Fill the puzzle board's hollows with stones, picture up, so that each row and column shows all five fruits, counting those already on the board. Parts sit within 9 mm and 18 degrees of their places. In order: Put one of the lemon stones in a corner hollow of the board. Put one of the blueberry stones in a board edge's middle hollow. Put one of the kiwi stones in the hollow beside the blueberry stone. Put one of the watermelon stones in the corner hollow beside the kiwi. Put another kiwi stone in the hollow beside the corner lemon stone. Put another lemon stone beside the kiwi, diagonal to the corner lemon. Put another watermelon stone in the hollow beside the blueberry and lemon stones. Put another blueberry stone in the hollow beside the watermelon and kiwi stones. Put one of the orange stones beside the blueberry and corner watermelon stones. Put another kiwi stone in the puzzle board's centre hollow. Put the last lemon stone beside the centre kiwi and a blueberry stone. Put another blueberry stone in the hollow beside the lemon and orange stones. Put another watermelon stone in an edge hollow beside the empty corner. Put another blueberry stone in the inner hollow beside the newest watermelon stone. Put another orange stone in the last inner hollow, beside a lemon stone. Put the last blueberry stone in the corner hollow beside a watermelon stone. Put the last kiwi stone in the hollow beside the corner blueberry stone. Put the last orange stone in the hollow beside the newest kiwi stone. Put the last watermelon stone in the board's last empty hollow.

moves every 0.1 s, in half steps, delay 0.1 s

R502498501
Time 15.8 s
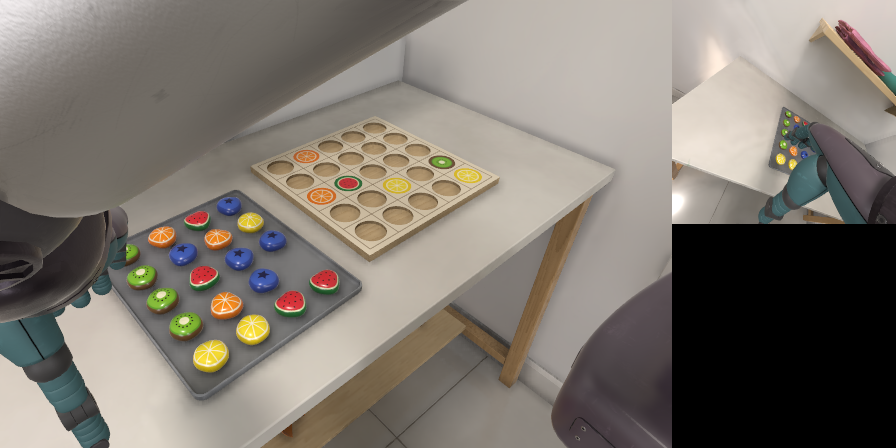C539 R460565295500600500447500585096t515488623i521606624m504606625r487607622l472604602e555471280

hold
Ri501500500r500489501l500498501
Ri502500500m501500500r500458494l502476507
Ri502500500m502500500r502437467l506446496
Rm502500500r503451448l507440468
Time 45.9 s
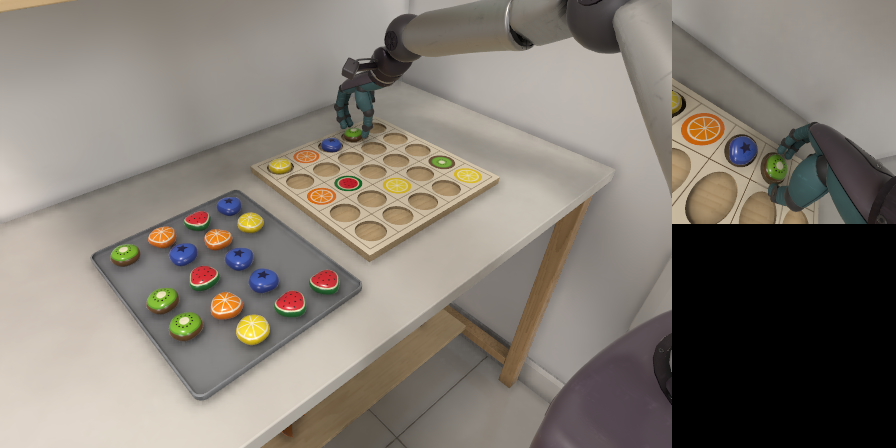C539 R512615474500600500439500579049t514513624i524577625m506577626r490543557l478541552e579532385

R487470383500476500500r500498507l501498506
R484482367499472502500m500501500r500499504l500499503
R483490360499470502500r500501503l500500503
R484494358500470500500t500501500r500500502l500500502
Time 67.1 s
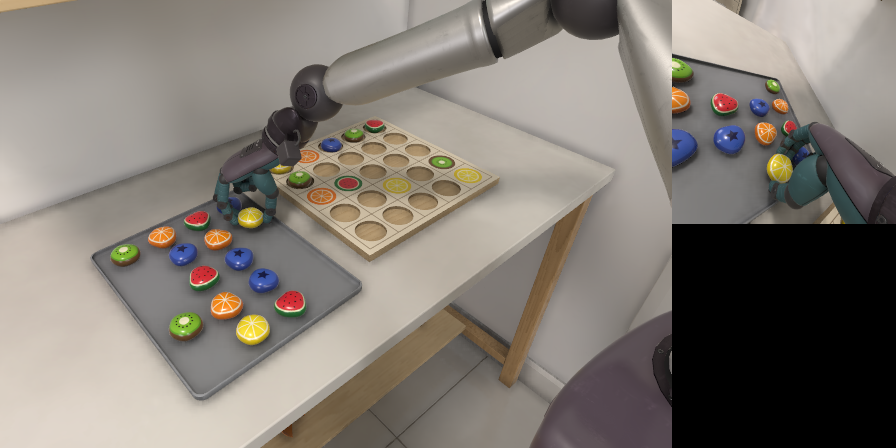C539 R467617405499600500400500508036t515520624i524570625m506571625r490540560l479540554e573527382

R566460582500542500500
R574476594500546500500
R576488595500548500500r499501499l500501498
R577494598502548501500
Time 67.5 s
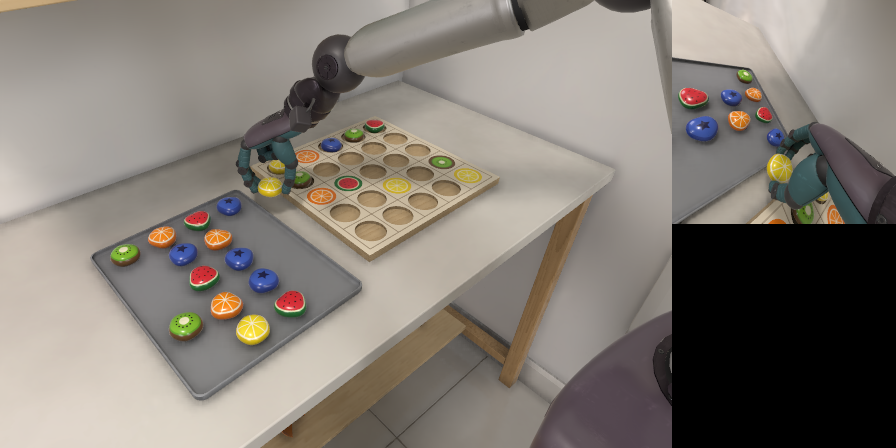C539 R476611416499600500404500527036t515520624i524570625m506571625r490541557l479541552e577521379

R575498597502548501500
R574500594500548500500r500501499
R568504588500544500500e498492495
R559508573501538498500e494498498
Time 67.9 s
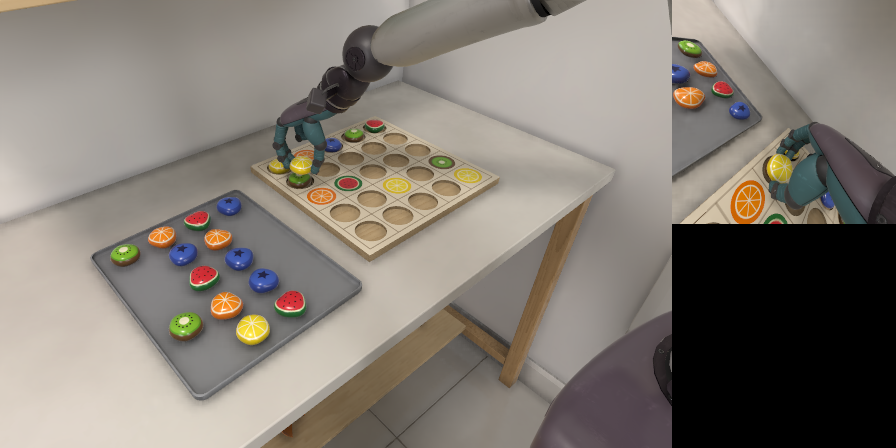C539 R489611434499600500416499555036t515520624i524570625m506571625r490542556l478542551e578517376

R546510557503528499500e493502501
R530512538501520498500
R517516522
R507520509
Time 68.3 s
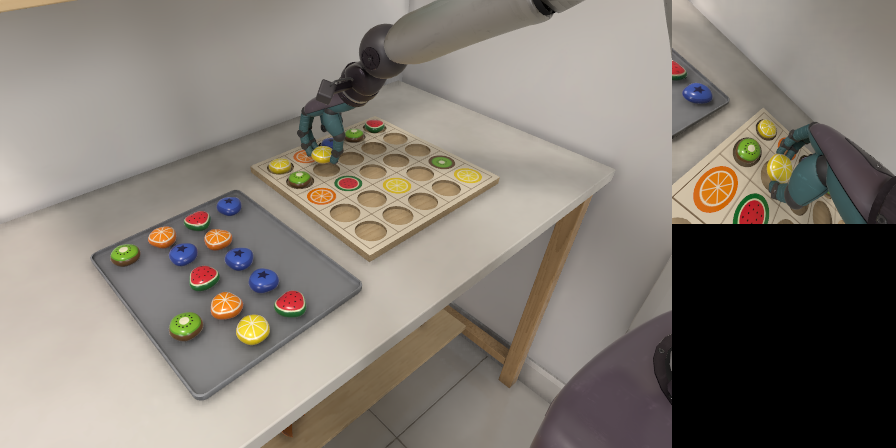C539 R497613443500600500426500567036t515520624i524570625m506571625r490542556l478542551e577517377

R506524502
R503524499
R503522499
R501516498
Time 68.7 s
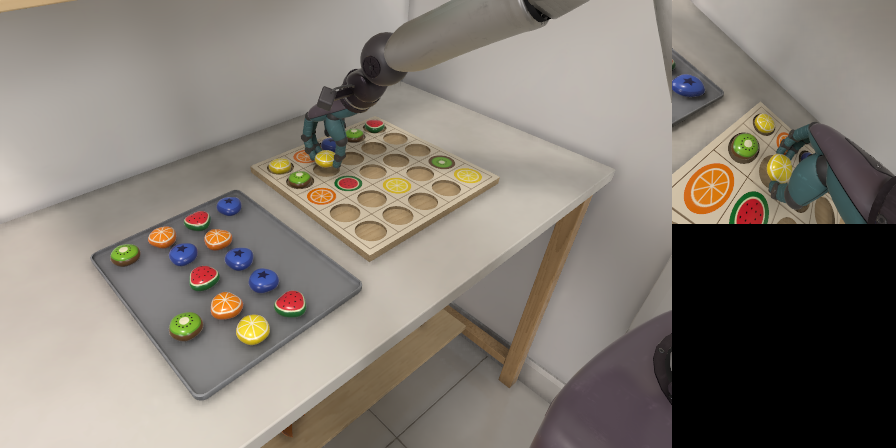C539 R497617444500600500427500568036t515520624i524570625m506571625r490542556l478542551e576519378

R503510499
R501504498
hold
hold
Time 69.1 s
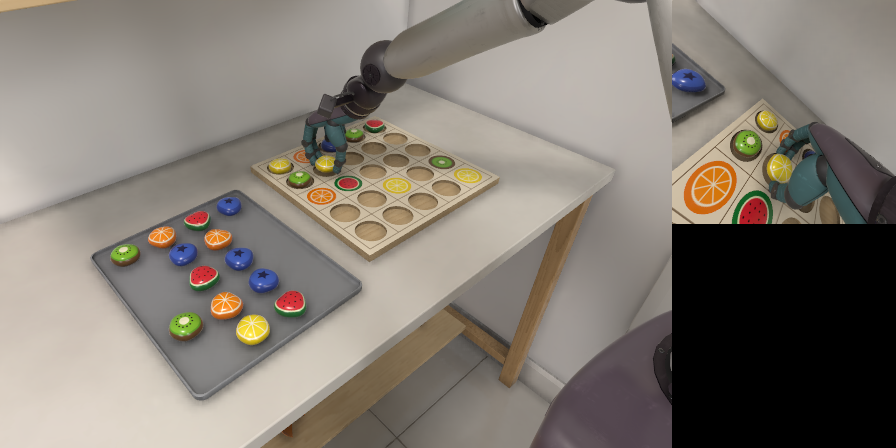C539 R497619444500600500427500568036t515520624i524570625m506571625r490542556l478542551e576519378

hold
Rt500509499i499496500m500495499r500501500
R503494499t500503500i500499500m500498500
R503486499t500499500i500501500m500501500r500499500
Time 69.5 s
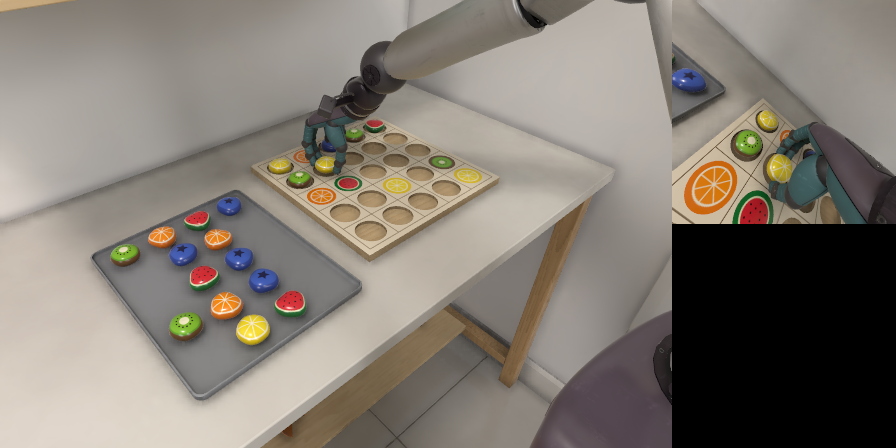C539 R497619444500600500427500568037t515519624i524571626m506571626r490543556l478542551e576519378

R500476496t500497500i500503500m500503500r500499500
R489466478502494501500t500495500i500505500m500505500
R475458455500488500500t500492500i500510500m500510500r500500503l500499504
R457462425500480500500t500495500r500499504l500499503
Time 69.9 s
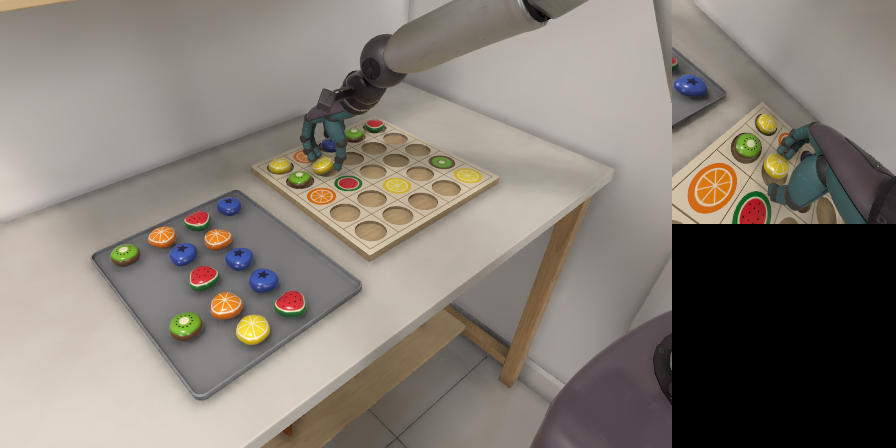C539 R496614441500600501425499566049t515514625i524577626m506577626r490542557l478541552e576517376

R443470400500474500500r500499507l501498505
R434482385500468500500l500500503
R428490379500466500500r500500504l500500503
R428494379499466502500l500500502
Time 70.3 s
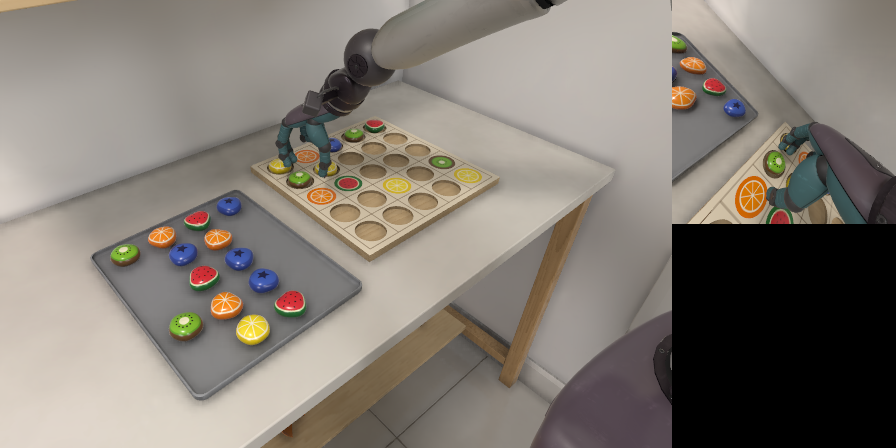C539 R486611425500600501416500554056t515511624i524582626m506582626r490541564l478540557e574512372

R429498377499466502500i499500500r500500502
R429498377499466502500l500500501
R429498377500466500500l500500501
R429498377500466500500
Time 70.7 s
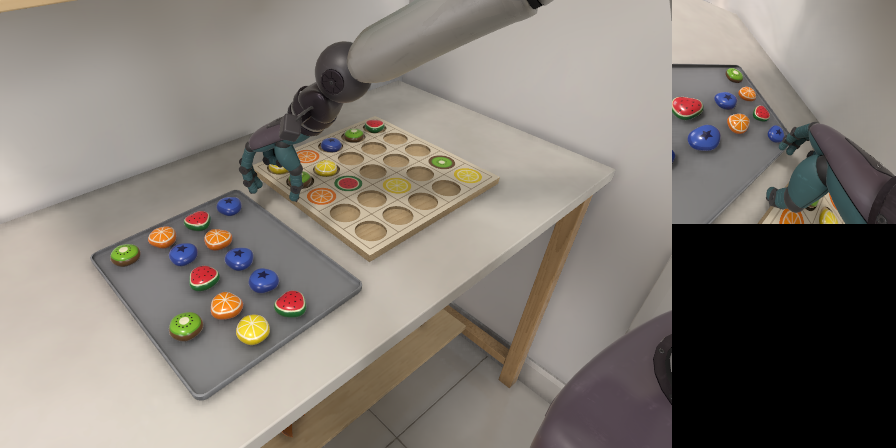C539 R473611405499600501407499536056t515511624i523582626m506583626r490541566l478540558e570511370

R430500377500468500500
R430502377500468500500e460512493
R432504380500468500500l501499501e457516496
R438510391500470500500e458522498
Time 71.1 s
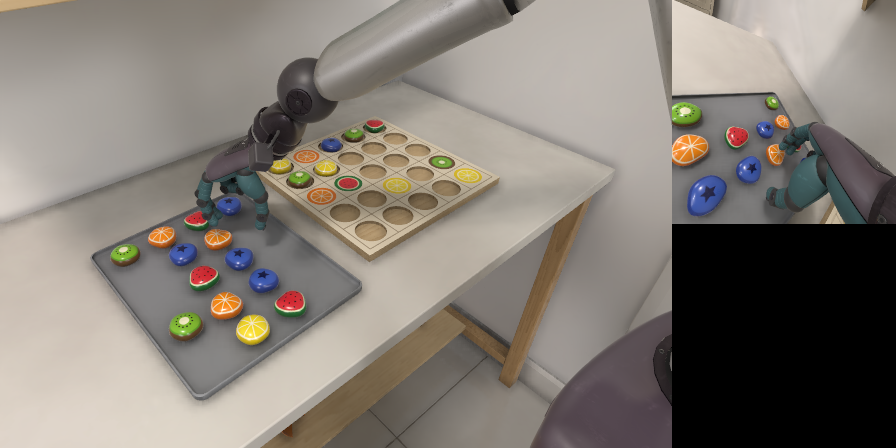C539 R462611385500600501402500519056t515511624i523582626m506583626r490541566l478540559e563511367

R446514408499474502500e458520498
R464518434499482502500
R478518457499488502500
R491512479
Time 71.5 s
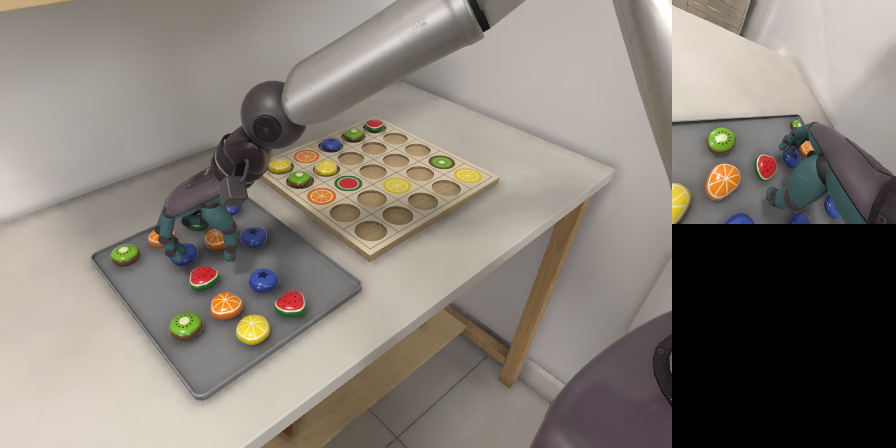C539 R454614372499600500400499507056t515511624i523582626m506583626r490541566l479539560e557514367

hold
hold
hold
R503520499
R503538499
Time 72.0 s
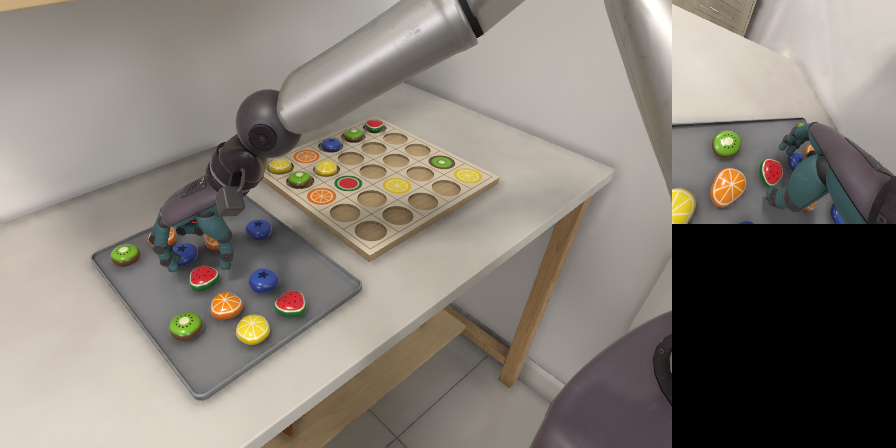C539 R454615371499600500400499506056t515511624i523582626m506583626r490541566l479539560e556515367

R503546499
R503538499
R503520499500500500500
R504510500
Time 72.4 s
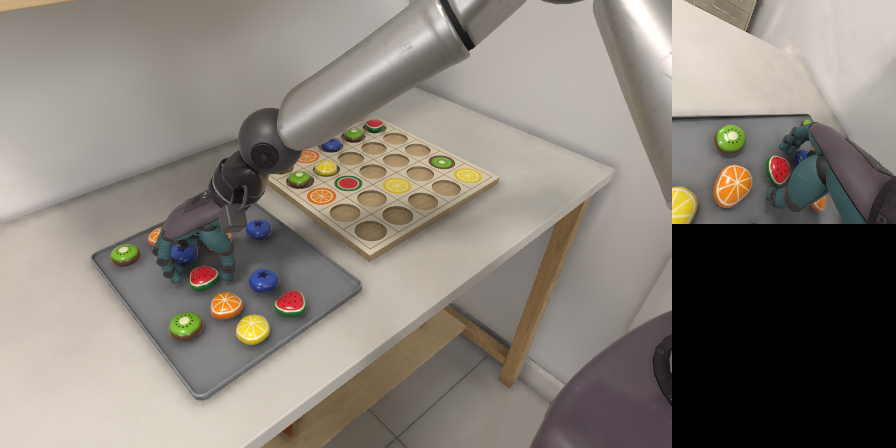C539 R454622371499600500400499506056t515511624i523582626m506583626r490541566l479539560e553518368

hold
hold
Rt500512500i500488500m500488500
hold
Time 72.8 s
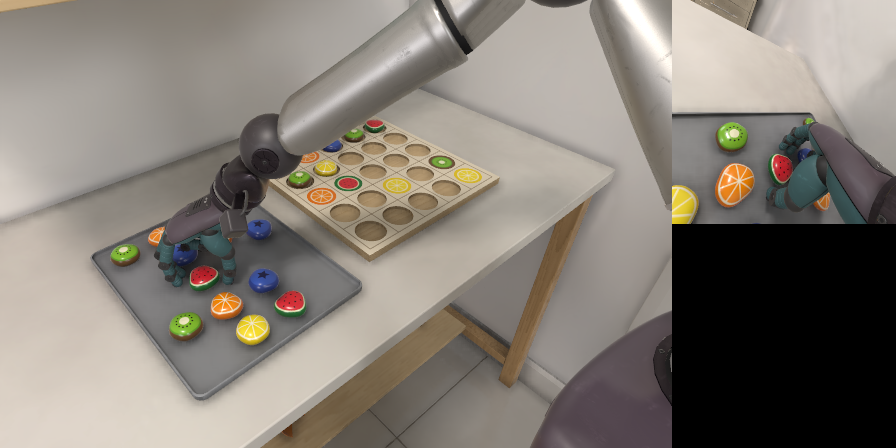C539 R454622371499600500400499506056t515511624i523581626m506582626r490541566l479539560e553518368

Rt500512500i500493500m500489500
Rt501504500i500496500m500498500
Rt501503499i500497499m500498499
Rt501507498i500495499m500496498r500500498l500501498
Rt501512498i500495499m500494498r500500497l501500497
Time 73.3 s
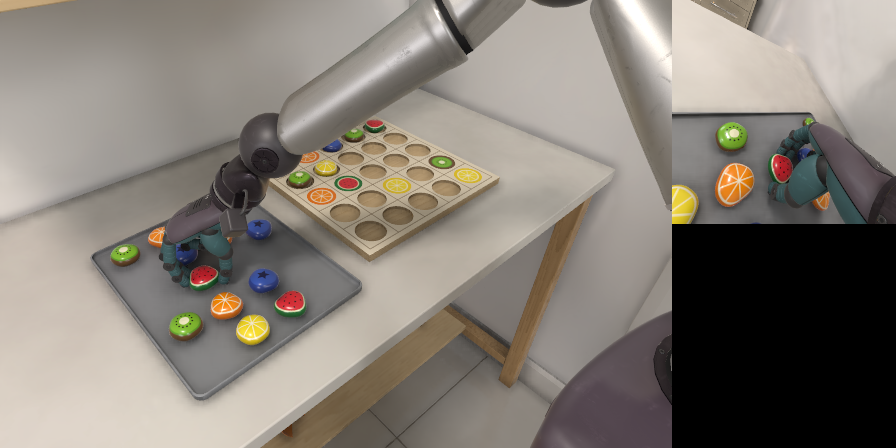C539 R454622371500600500400500506039t515517625i524570625m506572626r490541566l479539559e553518368

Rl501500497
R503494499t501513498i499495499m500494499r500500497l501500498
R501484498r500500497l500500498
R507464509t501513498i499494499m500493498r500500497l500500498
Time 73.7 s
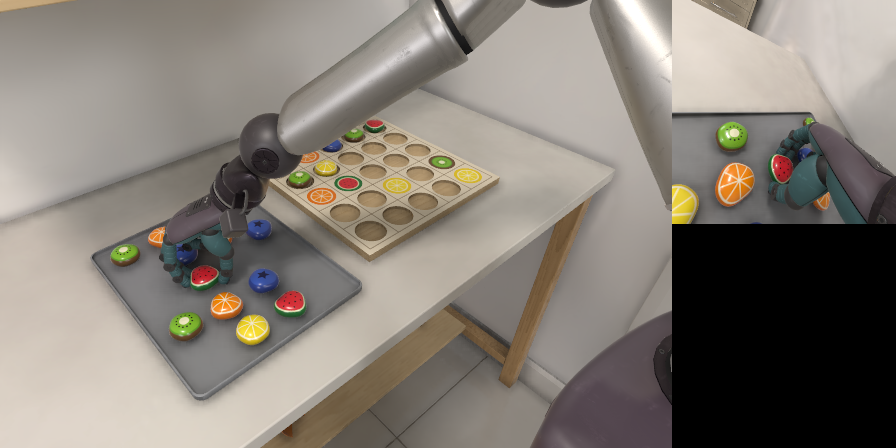C539 R454622371500600500400500506037t515518624i524569625m506571625r490540562l479539556e553518368

R519444527t501509499i500496499m500495499r500500497l500500498
R541438555500502500500l500501498
R559446584r500501497l500501498
R574462607500504500500t501511498
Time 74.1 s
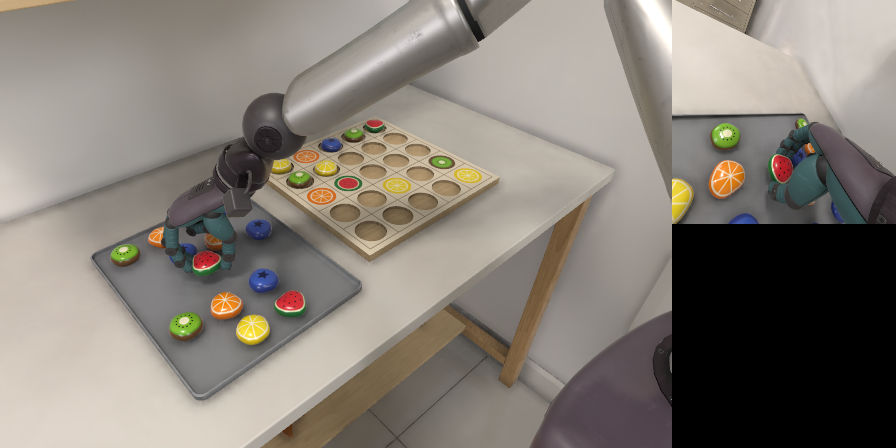C539 R457614376499600500400499506037t515518624i524569625m507571626r490540559l479540553e561515370

R582478619t501512498i499495499m500494498l500501499
R585488622500504500500t501513498r499501499l500501499
R587494623m499493498
R586498625500504500500r499501499l500501499e585550545
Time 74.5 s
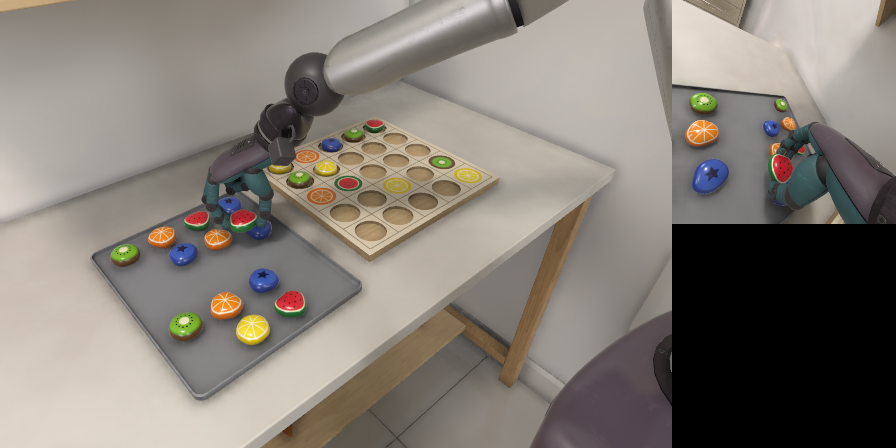C539 R470611395500600500400500508037t515518624i524569625m507571625r490542557l478541552e576519378

R588498625500504500500r500501499
R586500625500504500500
R587498623500504500500
R587498623500504500500
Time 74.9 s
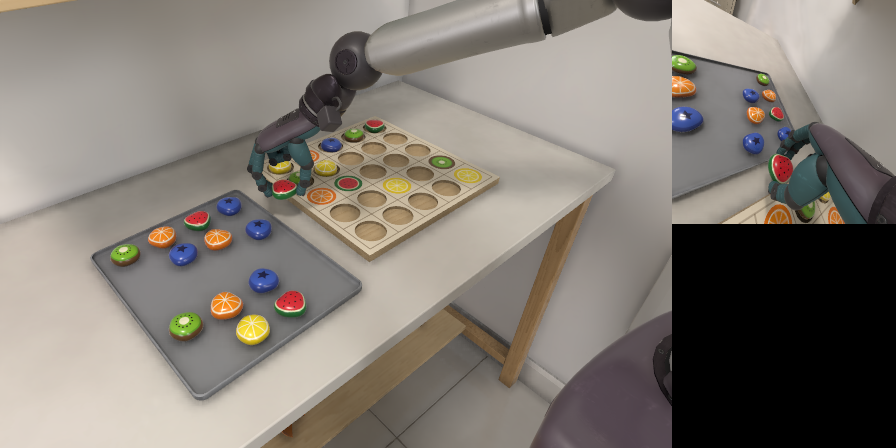C539 R484611416500600500401500510037t515519624i524569625m506571626r490543556l478542551e589528384

R587498623500504500500
R585500622500504500500
R583502621500504500500
R578506613500504500500
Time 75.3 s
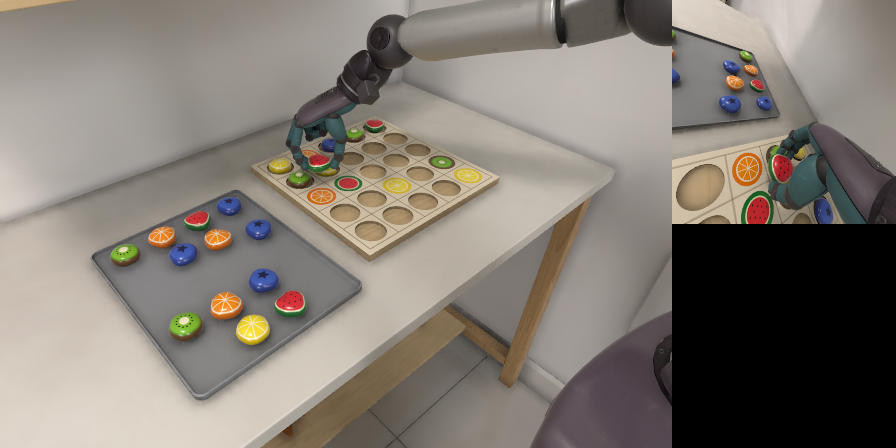C539 R497611436499600500401499512037t515519624i524569625m506571626r490543556l478542551e596536388

R568508598
R552512575
R535514548
R519516527
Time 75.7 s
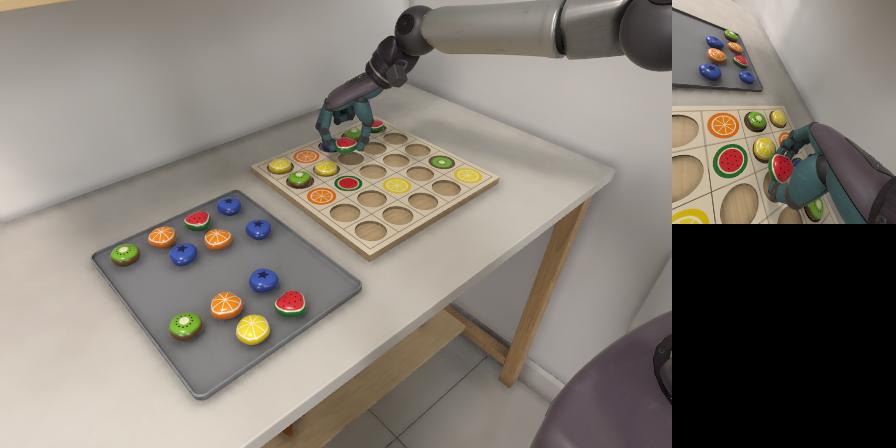C539 R508612452499600500401499514037t515519624i524569625m506571626r490543556l478542551e597543390

R509520510e501526507
R503524503t499509499i500496500m500495499e503522503
R503526499
R501522498
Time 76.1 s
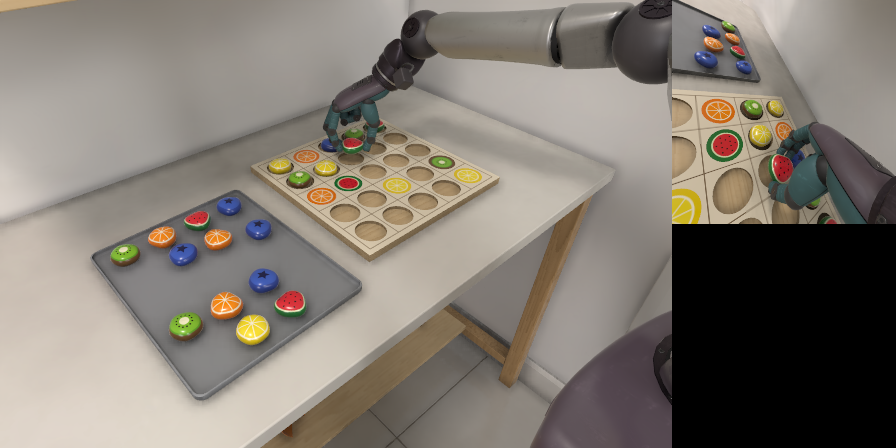C539 R510616454499600500401499513037t515518624i524569625m506571626r490543556l478542551e597546391

R501516498
R501510498
hold
hold
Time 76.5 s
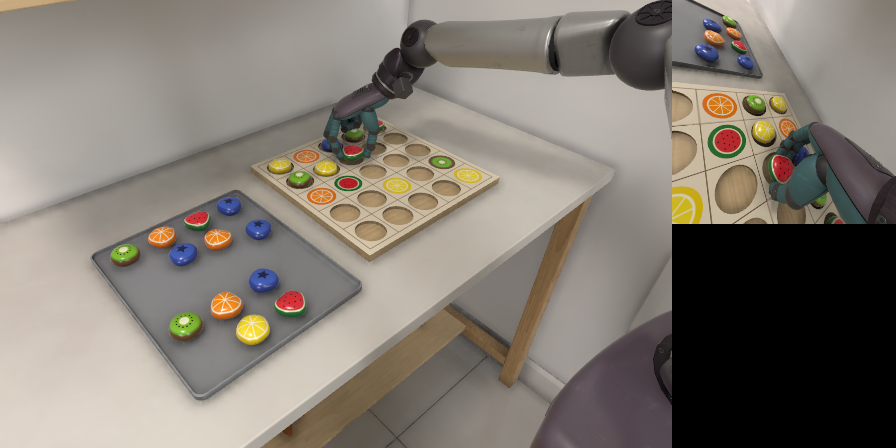C539 R510619454499600500401499514037t514518624i524569626m506571626r490543556l478542551e597547391

hold
R501496498t501507499i499497499m500496499
R501494498t500502500i500499500m500499500
R501484498500502500500t500499500i500501500m500501500
R496476494t500497500i500503500m500503500
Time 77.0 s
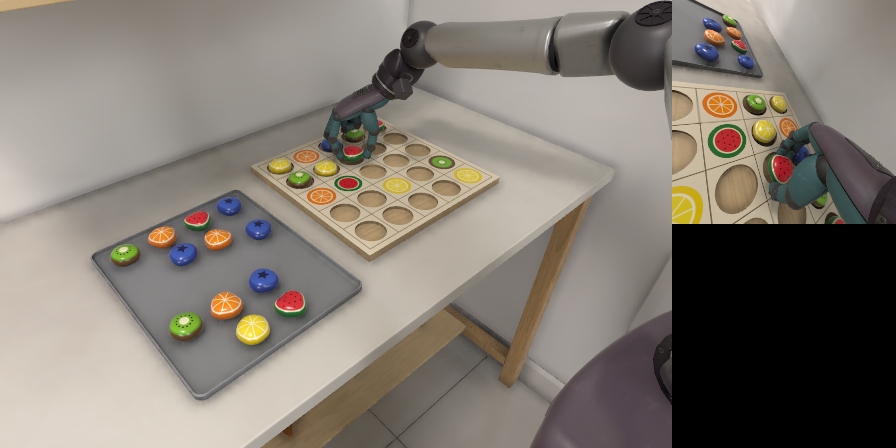C539 R510619454499600500401499514039t514517625i524569626m506572626r490543556l478542551e597547391

R483464474500506500500t500495500i500505500m500505500
R465458447500512500500t501492500i500513500m500510500r500500503l501498502
R443460417500518500500t501496500i500511500r500499504l501497504
R428470396500524500500t501499500i500506499r500498507l500499504
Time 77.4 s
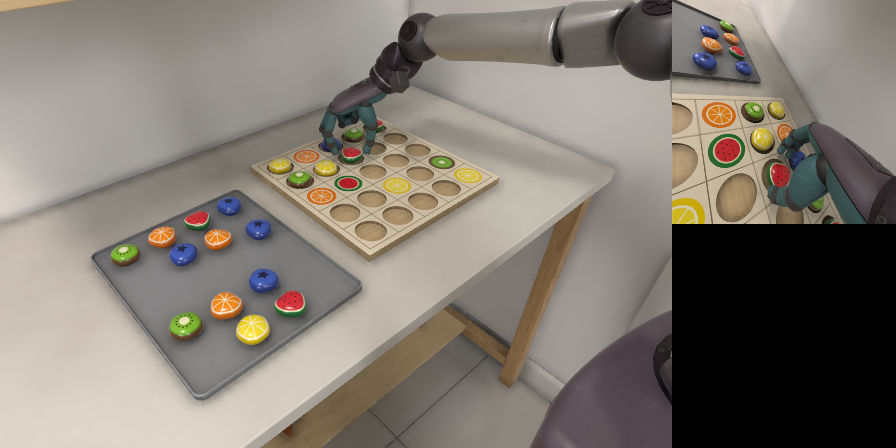C539 R506613450500600500402500518054t514511625i524579626m506580626r490542558l479541552e597539389

R416482380500526500500m500501499r500499504l500499503
R414492375500528500500r500500503
R414496375502528501500r500500502l500500502
R414498375500528500500r500500502l500500502e400406432
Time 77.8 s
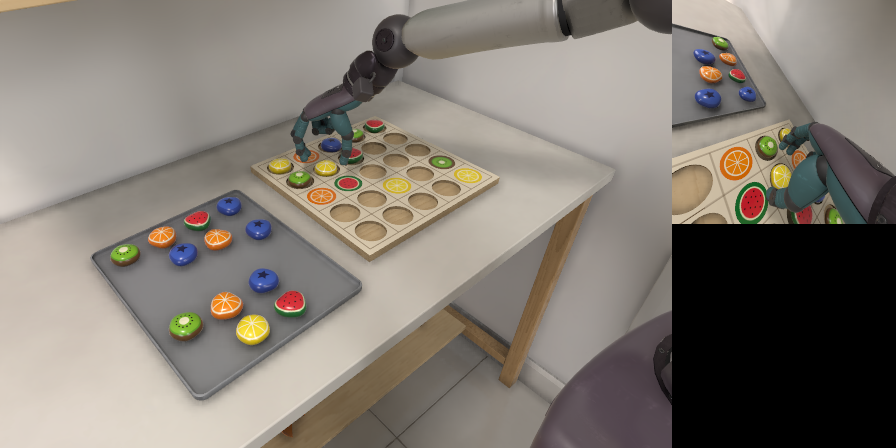C539 R493611431500600500405500532056t515511625i524582625m506582625r490541563l478539556e588522381

R412500375500528500500r500500502e384412419
R414504375499528502500l501500502
R421508385499526502500r500499501
R432512400499524502500
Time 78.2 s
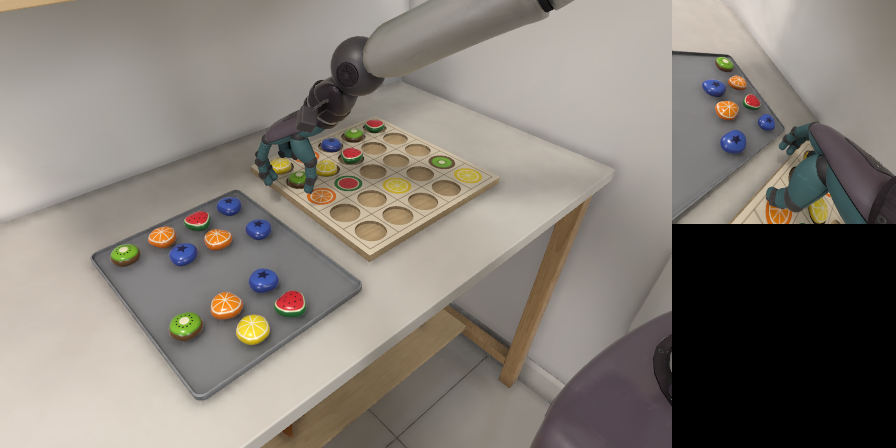C539 R479611411500600500411500546056t515511625i524582625m506582625r490541565l479539558e568509367

R451516429500518500500l500500501
R468518455
R487514480
hold
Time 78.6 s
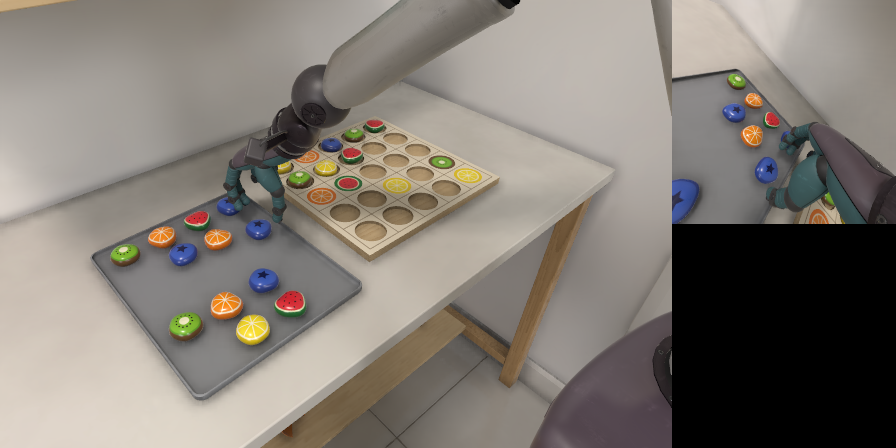C539 R470614399500600500416500554056t515511625i524582625m506582625r490540566l479539560e556505357

R501502496
hold
hold
hold
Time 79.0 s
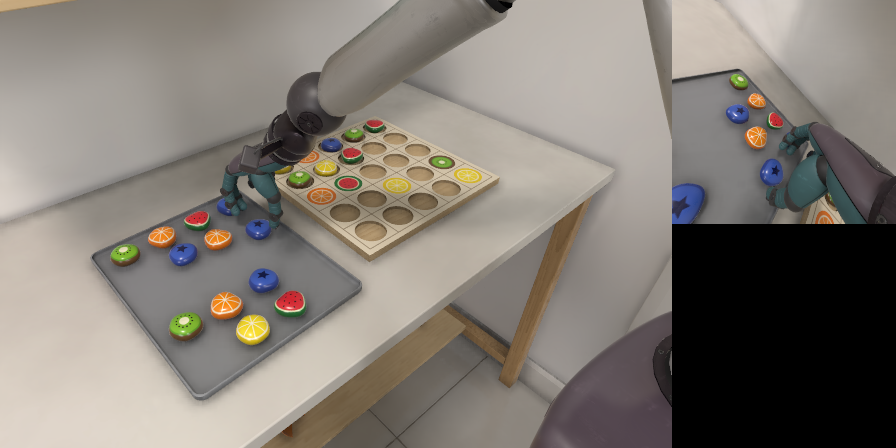C539 R470615399500600500416500555056t515511625i524582625m506582625r490540566l478539560e555505357

R504518500
R506536500
R506544500
R504536500
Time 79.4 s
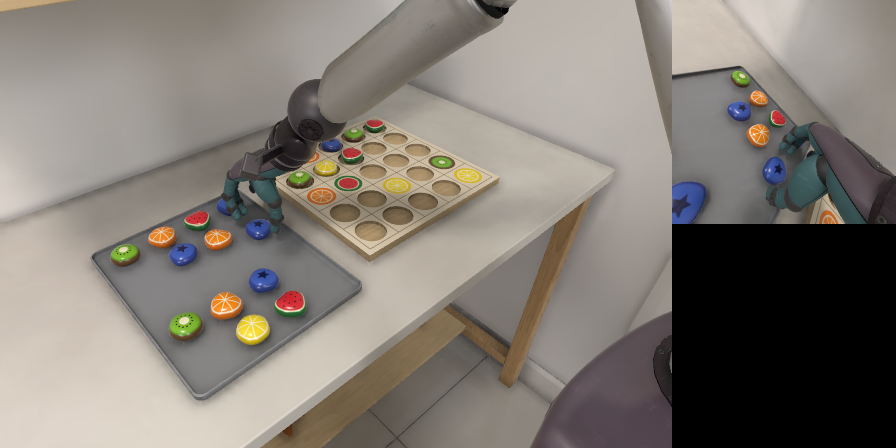C539 R470618399500600500416500554056t515511625i524582625m506582625r490540566l478539560e554506357

R503522499
R503510499
hold
hold
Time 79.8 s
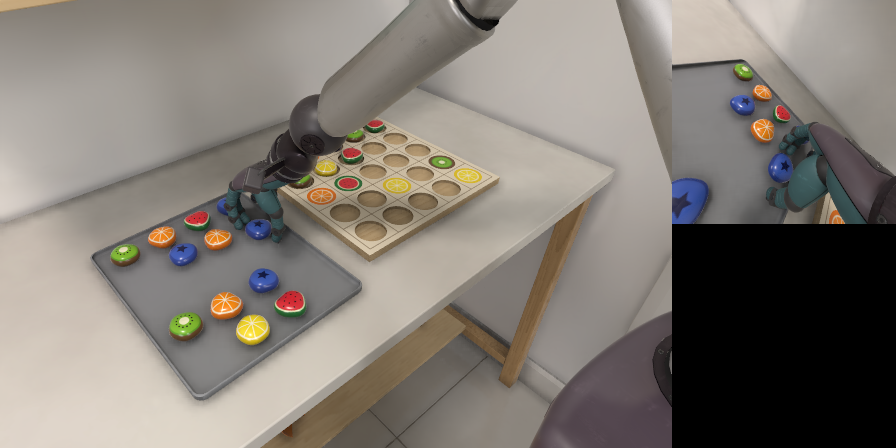C539 R470622399500600500416500555056t515511624i524582625m506582625r490540566l478539560e551508357

Rt500506500i500494500m500494500
Rt500512500i500488500m500488500
Ri500488500m500488500
Rt500510500i500495500m500495500
Rt501500500
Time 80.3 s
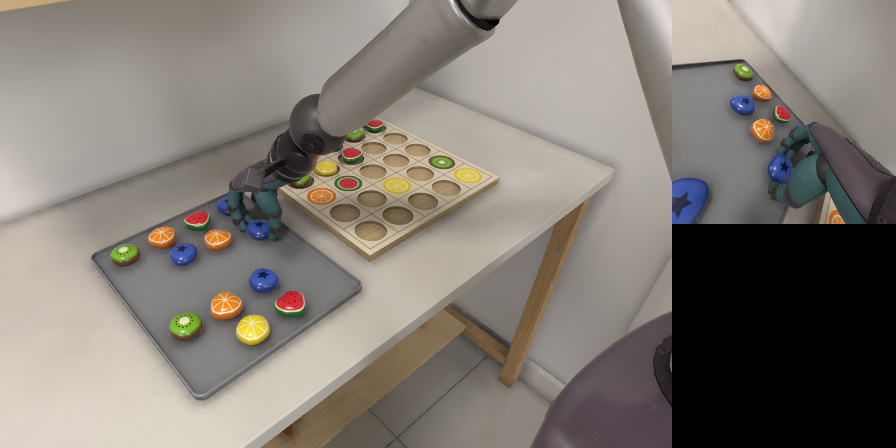C539 R470622399500600500416500555038t514518625i524571625m506572625r490540566l478539560e551508357

Rt501504499i499499500m500498499l500500499
Rt501508498i499496499m500496498r500500498l500500497
Rt501512498i499495499m500495499r500500497l501500497
R503498499r500500497
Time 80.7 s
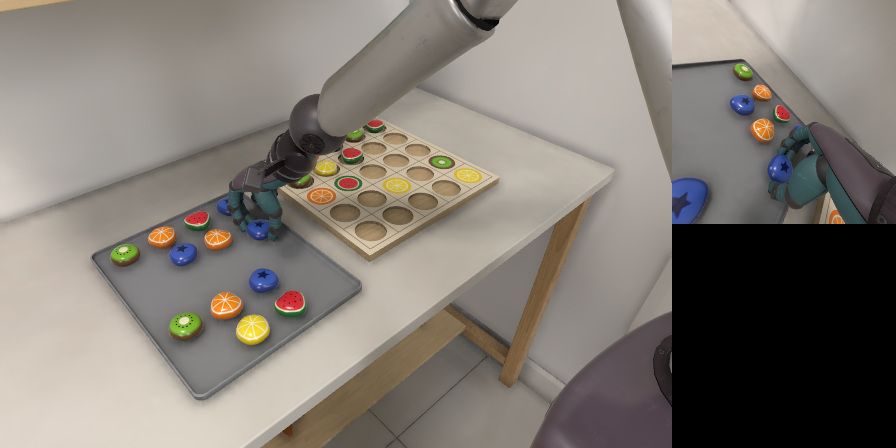C539 R471622399500600500416500555036t515519624i523570625m506571625r490540564l479539557e551508357

R503488499t501512498i500495499m500494499r500500497l501501498
R504474501502502501500i500494499r500500497l501501498
R515454517502508501500t500510498i500495499r500500497l500500498
R529438535502518501500t500508499i499496500m500495499r500500497l500500498
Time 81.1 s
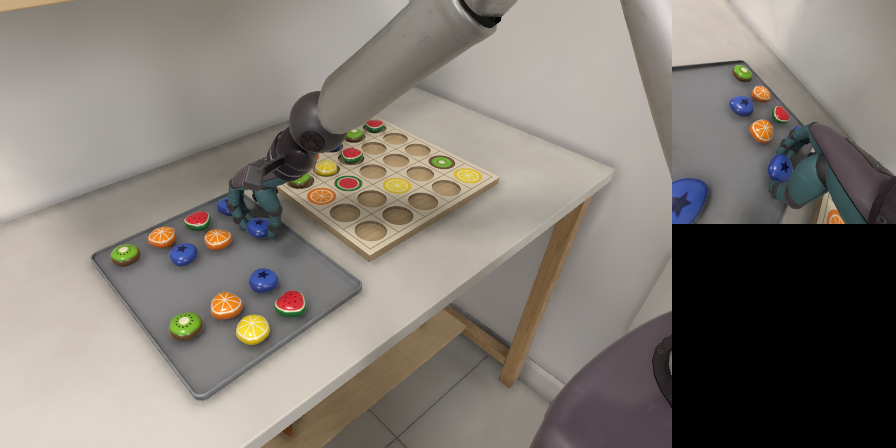C539 R471619399500600500417500555036t515520624i524570625m506571625r490540560l479540555e552506356

R552442564499530502500l500500498
R570454588499540502500r500501498l500501498
R583472604500548500500t500510499i500495499
R587482610500550500500t500512498m500494498r500501499l500501499
